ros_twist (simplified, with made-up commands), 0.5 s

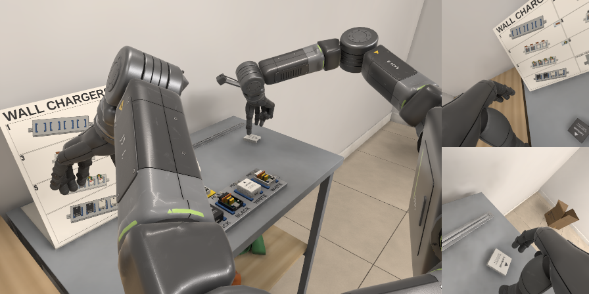R 537 -411 61, 0 1 -100, -7 -100 -1, 67, tips 15 6 125, 24 88 126, 7 88 125, -10 40 66, -22 39 60. L 567 238 209, 0 0 -100, -100 0 0, 96, tips 15 12 123, 21 -106 124, 4 -106 125, -13 -107 122, -28 -104 102. Base. Camera 232 551 525, 35 -80 -48, -91 -42 3

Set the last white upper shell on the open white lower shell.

right_twist: {linear: {x: 0.001, y: -0.014, z: -0.008}, angular: {x: 0.00, y: 0.01, z: 0.01}}
right_gripper: {position: 0.068}
right_thumb: {thumb_x: 0.000, thumb_y: 0.000, thumb_z: 0.000}
right_index: {index_x: 0.000, index_y: 0.000, index_z: 0.000}
right_middle: {middle_x: 0.000, middle_y: 0.000, middle_z: 0.000}
right_ring: {ring_x: 0.000, ring_y: 0.000, ring_z: 0.000}
right_little: {little_x: 0.000, little_y: 0.000, little_z: 0.000}
left_twist: {linear: {x: 0.001, y: 0.000, z: 0.000}, angular: {x: 0.00, y: 0.00, z: 0.00}}
left_gripper: {position: 0.096}
left_thumb: {thumb_x: 0.000, thumb_y: 0.000, thumb_z: 0.000}
left_index: {index_x: 0.000, index_y: 0.000, index_z: 0.000}
left_middle: {middle_x: 0.000, middle_y: 0.000, middle_z: 0.000}
left_ring: {ring_x: 0.000, ring_y: 0.000, ring_z: 0.000}
left_little: {little_x: 0.000, little_y: 0.000, little_z: 0.000}
cmd_vel: {linear: {x: 0.000, y: 0.000}, angular: {z: 0.000}}
